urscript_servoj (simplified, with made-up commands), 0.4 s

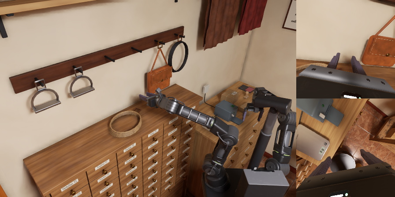R joints -18 25 -12 78 -15 81 10, 549 -198 1068, 0 0 -100, 0 -100 0, 110. L joints 67 -35 -3 91 -137 -44 -55, 278 634 1447, 75 63 -23, 63 -77 -6, 44. Torso joints 537. Camera -914 543 2225, 83 5 -56, 5 -100 0
right: servoj([-0.3168, 0.4323, -0.2042, 1.3566, -0.2654, 1.4132, 0.1778])
right: rq_move(0)
left: servoj([1.1708, -0.6094, -0.0597, 1.5858, -2.3934, -0.7633, -0.9598])
left: rq_move(154)
set_torso([0.537])

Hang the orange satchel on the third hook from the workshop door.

left: servoj([1.0046, -0.7078, 0.0501, 1.7447, -2.2013, -0.3780, -1.0768])
